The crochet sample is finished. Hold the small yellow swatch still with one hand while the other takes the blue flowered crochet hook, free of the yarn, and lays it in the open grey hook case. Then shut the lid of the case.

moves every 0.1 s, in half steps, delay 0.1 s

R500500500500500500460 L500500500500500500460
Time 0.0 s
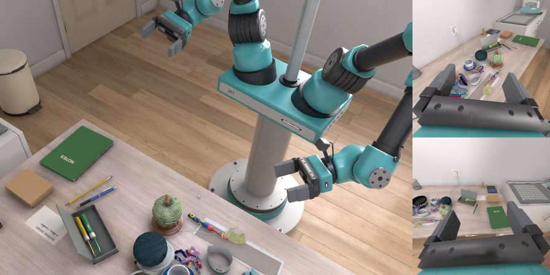C546 R470657494441520422419479555094 L559688393405523480487528595094

R504508489504496499460 L500504500501500498460
R511520474509490497460 L498512499503498499460
R519534456516484495460 L496520499505496497460
R526544443521478494460 L497526501506496496460
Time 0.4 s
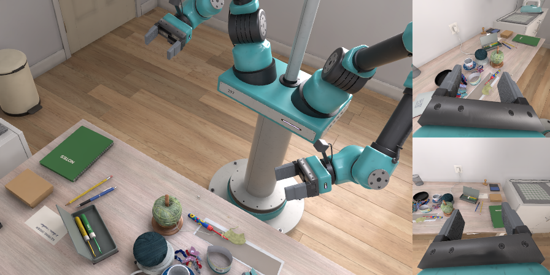C546 R472660490446525420416478550070 L558690393405524479486527595068

R529550434523474495466 L497530501508496496460
R532554431525472494500 L496536501508494494460
R532554431525472494500 L493540502509494492460
R532554431523472495500 L493542502509494492463
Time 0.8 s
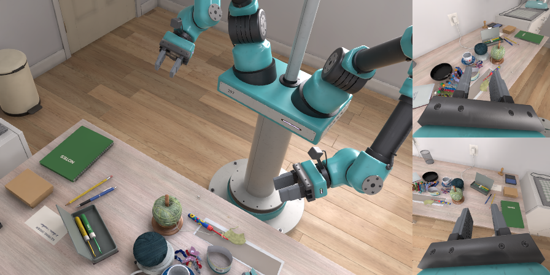C546 R478671475463542417408474528034 L558697393407529477483522596032

R533554429523472495500 L494544500511494493500
R533554427523472495500 L494546500511494493500
R533554429521470494500 L495544503509494492500
R533556429521470494500 L495544503509494492500
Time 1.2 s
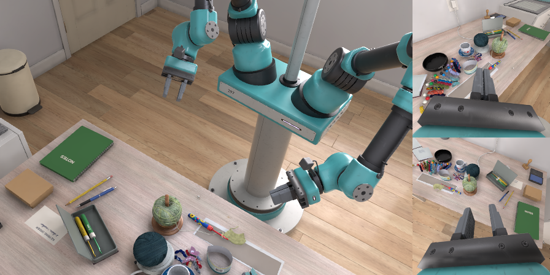C546 R486683459482557420403475503031 L556707393410536476480516597000

R533558427521470494500 L496544501509492492500
R534558423521470494500 L494546500509492492500
R534556423520470496500 L493544502509494492500
R535558421518468496500 L493546502510496491500
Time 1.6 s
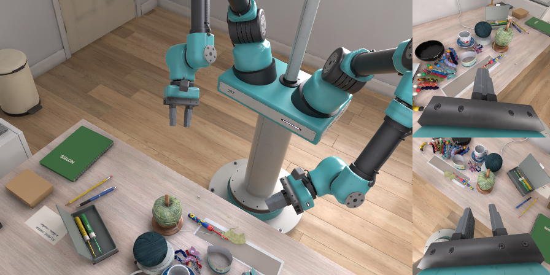C546 R493696443502570429405480477031 L555717394413542473476511596000

R537558422516468495500 L495544503510494491500
R538560418516466497500 L493546502510494491500
R538562418516466497500 L495544503509494492500
R536562419514468496500 L496542501509496492500
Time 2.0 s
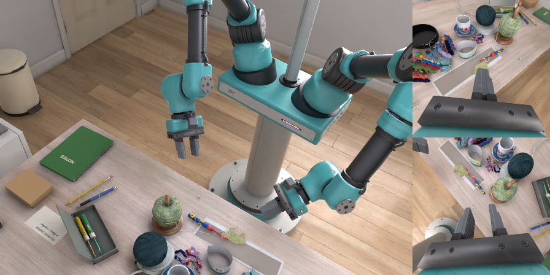C546 R501709425521579442413487452031 L553727394418550473472506596000

R536562419511468498500 L496540501507496492500
R536562419509468497500 L495536503506496494500
R538564424509468497500 L497530503506496494500
R541566434511470499500 L497524501504498495500
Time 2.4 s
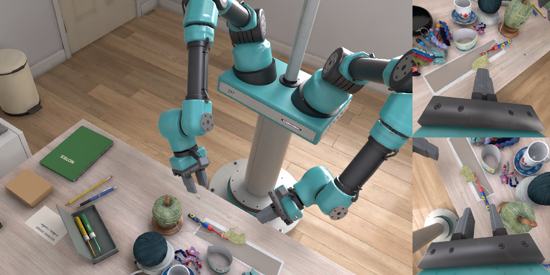C546 R509723408535583456427495432031 L552735395421556474469502595000

R539560448509474499500 L497520501503498497500
R530546462505480497500 L498516499503498497500
R516526478503488499500 L498510499
hold
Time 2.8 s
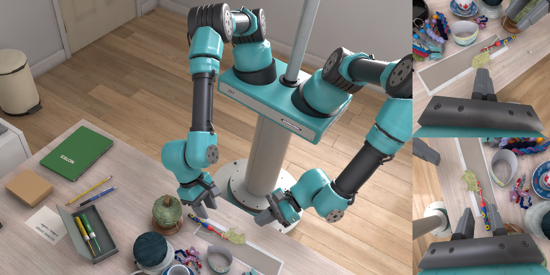C546 R516735398543585468441500420031 L552739395423559474468500595000

hold
hold
hold
R505512497 L484508497
R509526492 L465518490
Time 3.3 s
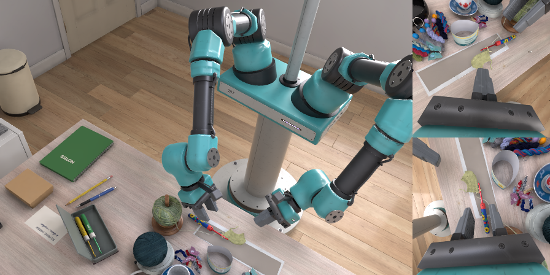C546 R516735397543585469441500419031 L552739395423559474468500595000

R514540490500498500500 L446526484
R515544488 L437530481
R514544490 L445530481
R511538491 L456528485
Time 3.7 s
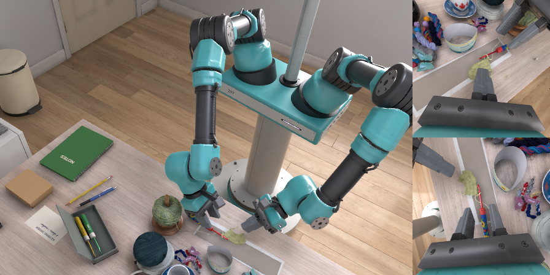C546 R519743395543585469442500419031 L541745392423559474468500595000

R508530494 L473528491
R503524497 L486524497
R501512498 L496512499
R500504500
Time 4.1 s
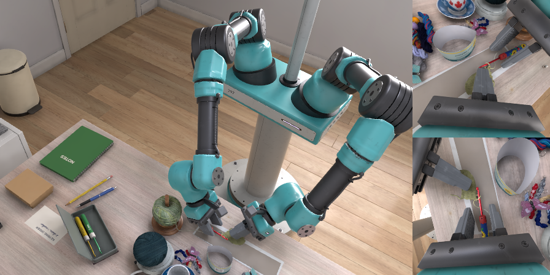C546 R521750394543585469442500419031 L535749389423558474468500595000

R500500500
hold
R500500500500498500469
hold
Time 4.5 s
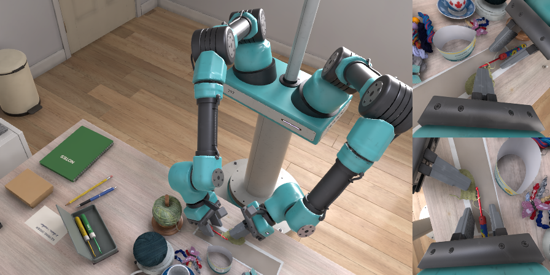C546 R521750394543585469442500419031 L535749389423558474468501595000

R500500500500500500500
hold
hold
hold
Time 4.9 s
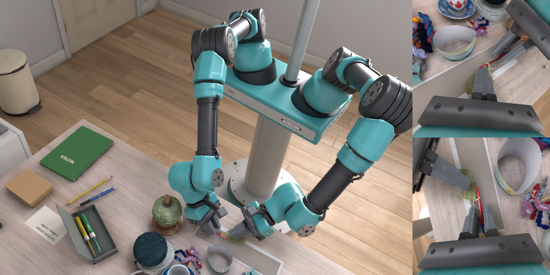C546 R521750394543585469442500418013 L535749389423558474468501595000

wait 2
R494500504503506503500
R490496511506510506500
R488494517508514509500
R485494520509516511500
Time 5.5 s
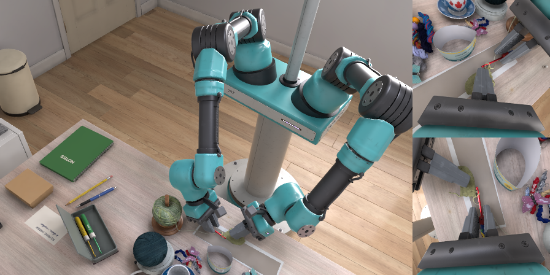C546 R519750395539587470438500421013 L535749389423558474468500595000

R486492523509516511500
R487488521508514509500
R490488518506512506500
R491486514504508506500
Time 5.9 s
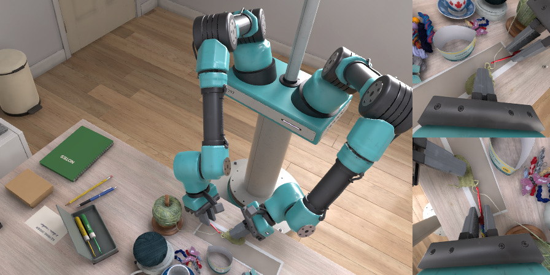C546 R516748400529591471430500429013 L535749389423558474468500595000

R495490509
R497496503
hold
hold
R504478499498502499500
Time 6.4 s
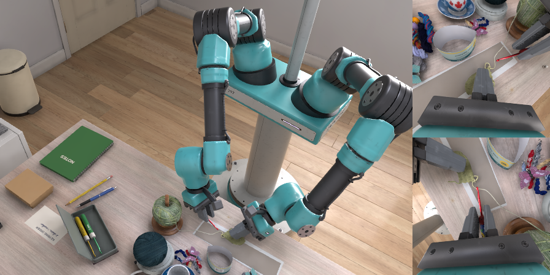C546 R515746402527592472428500431013 L535749389423558474468500595000

R506450500
R494426504496502501500
R477420511494504500500
R454414516492504499500
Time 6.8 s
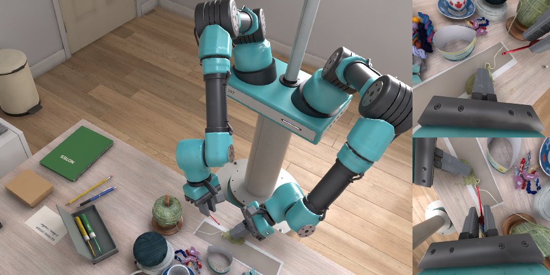C546 R515737402526591469427498432013 L535749389423558474468500595000

R439424517494502500500
R427430516494504500500
R420438511492506499500
R411454502492506499500
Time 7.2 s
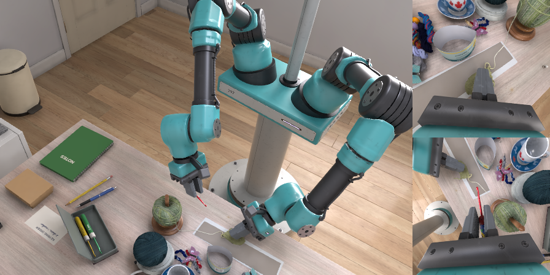C546 R503719406525590463425494434013 L535749389423558474468500595000

R404474491492504499500
R402498478492506497500
R403518469492506497500
R405530464492506499500
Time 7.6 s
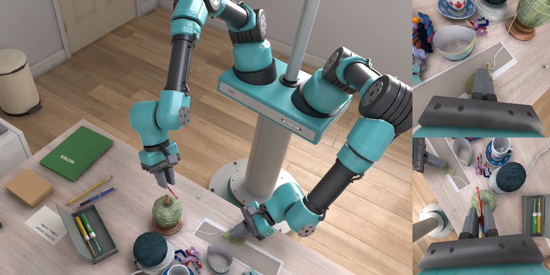C546 R483713404525587457422491438013 L535749389423558474468501595000

R408534460489506501500
R412534460489504502500
R410536461489504502500
R412540462489504502500
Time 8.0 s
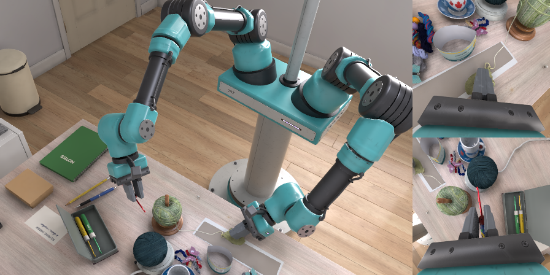C546 R462720396523584450420487441013 L535749389423558474468501595000

R415548463487504502500
R431558468491504503500
R446566473495502503500
R465560480
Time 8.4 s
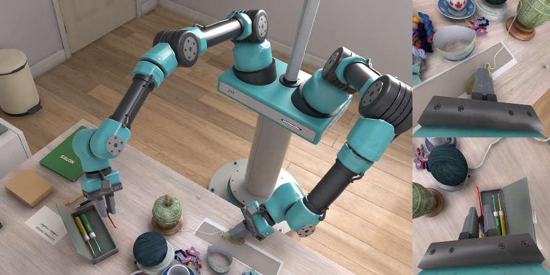C546 R445730389521580443419482445013 L535749389423558474468501595000

R477546488497502501500
R490522492
R497510497
hold
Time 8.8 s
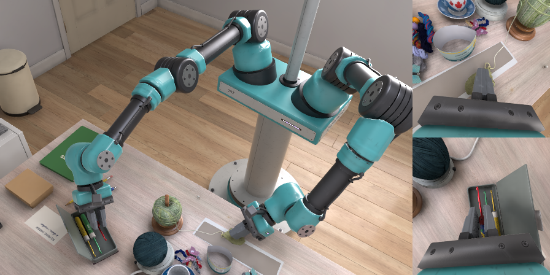C546 R439740386520579442418480446013 L535749389423558474468501595000

hold
hold
R499516502501500498500
R501530504503500497500
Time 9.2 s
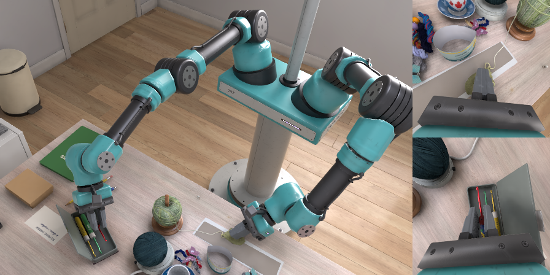C546 R439740386519579442418480446013 L535749389423558474468500595000

R501530504503500497500
R501518503501500498500
R501512503
R505510504
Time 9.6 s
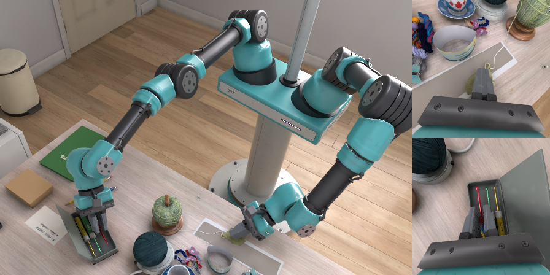C546 R439745387521579443418482445013 L535749389423558474468500595000

R504508501
R500508500
R498512499
R496510499
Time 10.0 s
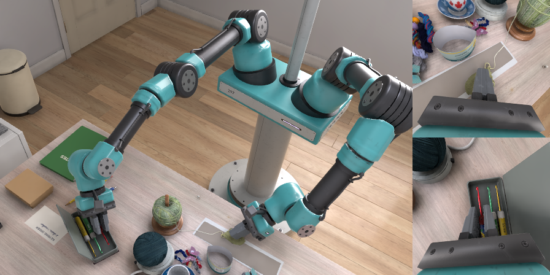C546 R440747387521579443418482445013 L535749389423558474468500595000

hold
hold
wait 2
R500502500500500500510
R500502500500500500504
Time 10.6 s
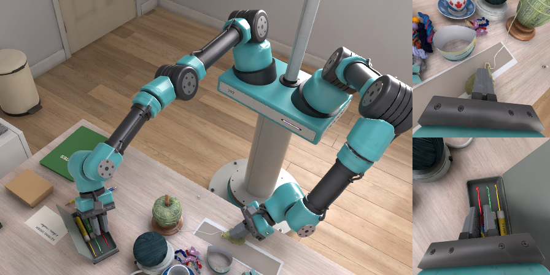C546 R439748387521580443418482445013 L535749389423558474468500595000

hold
hold
hold
hold
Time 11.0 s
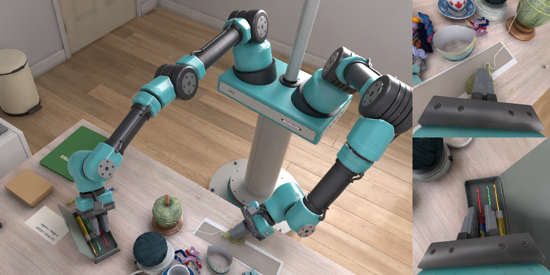C546 R439748387521580443418482445017 L535749389423558474468501595000

hold
R501490498 L500488500
R501476498 L506464502
R502464501 L528442510
R502462501499502497500 L556432521
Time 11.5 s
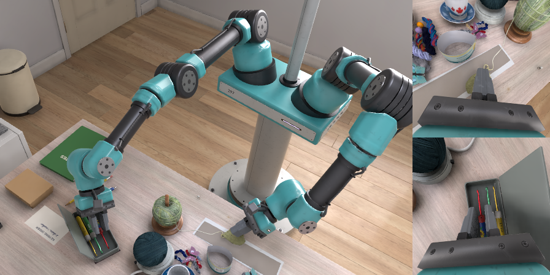C546 R439745387521580443418482445017 L536744390423559474468500595000

R502462501497506497500 L572432524
R503464503497508497500 L572438524
R503470503497508497500 L559452520
R503482503499506497500 L541466516
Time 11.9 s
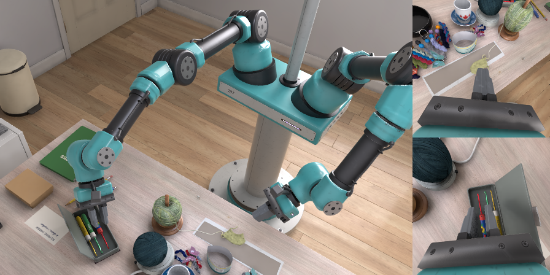C546 R440737387520578441415483449017 L551730395423558474468500595000

R501492503499504497500 L522482510
hold
hold
hold
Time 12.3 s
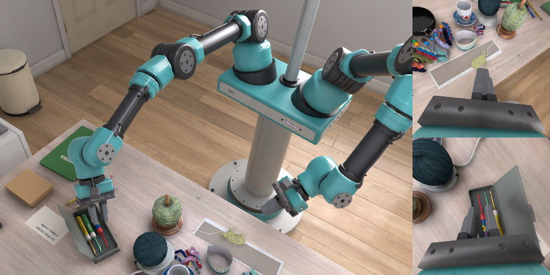C546 R440735388519577439414484452017 L555727396423559474468500595000

R496492501499508497540 L500500500500500500540
R488482504496516494540 L500500500500500500540
R478470508492522491540 L500500500500500500540
R474466508491526489540 L500500500500500500540
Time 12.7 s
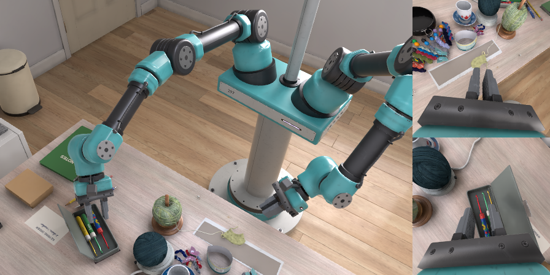C546 R439733388517575436410485459034 L555727396423559474468500595015

R472464507489530488540 L500500500500500500540
R471464505487532487540 L500500500500500500540
R465468499489530488537 L501500498500500500540
R457474490490530486500 L500500500500500500540
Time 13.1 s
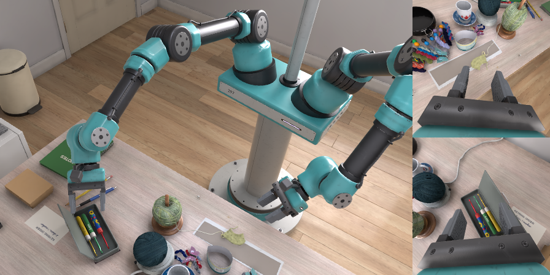C546 R432725390508568427402492482070 L555727396423559474468500595051

R448484474489528488500 L500500500500500500539
R446496467491524490500
R464520475494516494500
R484534490496508499500
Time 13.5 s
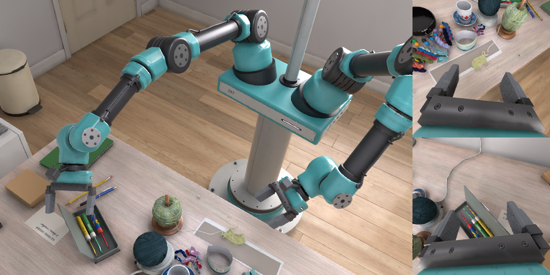C546 R422722384499563422400500501093 L555727396423559474468500595087

R500542500
R509536505
R521516513
R532496524
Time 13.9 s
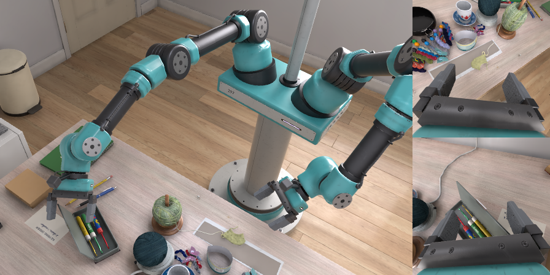C546 R422730385497562421400500503093 L555727396423559474468500595094

R541492529
R543498529
R546508532
R546516532
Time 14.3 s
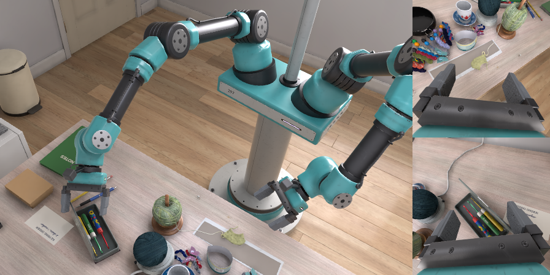C546 R431729391497561421400499503093 L555727396423558474468500595094

R544528532
R541538529
R533546522
R523548514
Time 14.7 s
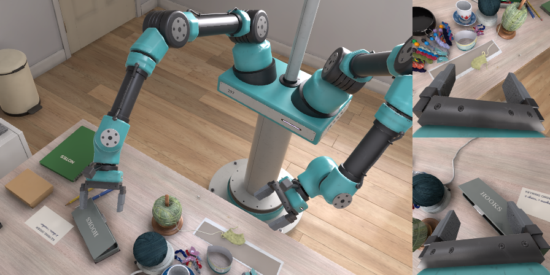C546 R440736397497562421400500503093 L555727396423558474468500595094

R514542509
R505528504
R500514500
hold
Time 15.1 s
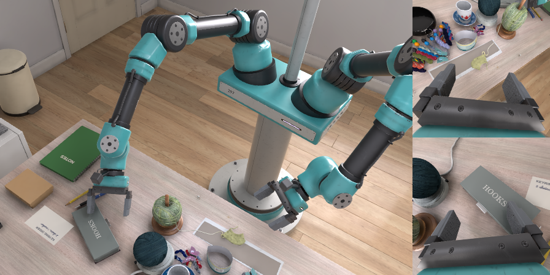C546 R443744399497562421400500503093 L555727396423559474468500595094

R500500500
hold
R500498500
R500480500
R501460504
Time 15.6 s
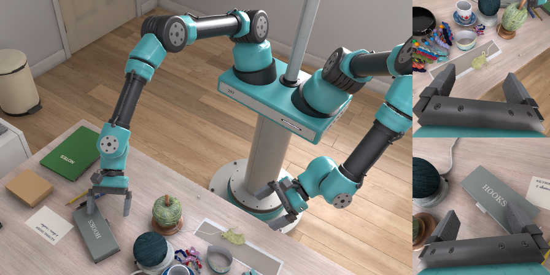C546 R443744399498562421400500503093 L555727396423559474468500595094

R506444521
R508438539501500498500
R509432554
R512438559
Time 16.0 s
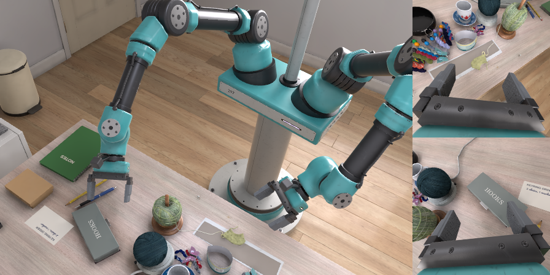C546 R444731405498562421400500503093 L555727396423558474468500595094

R512440559
R511444554
R509456543500500500500
R505470529
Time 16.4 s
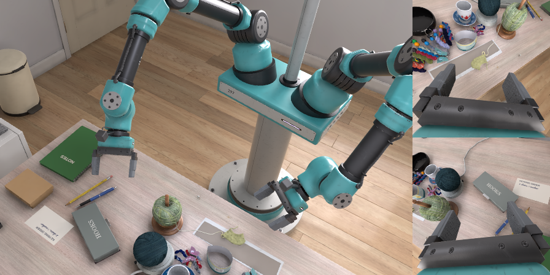C546 R446718417498561421400500503093 L555727396423558474468500595094

R503486516
hold
hold
hold
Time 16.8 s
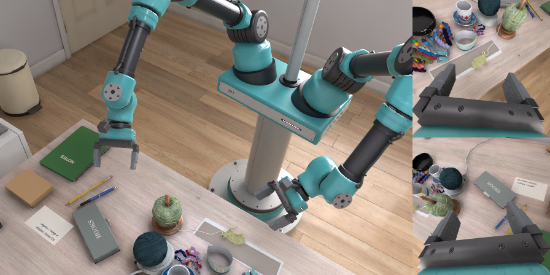C546 R447715420498562421400500503093 L555727396423559474468500595094

hold
hold
hold
hold
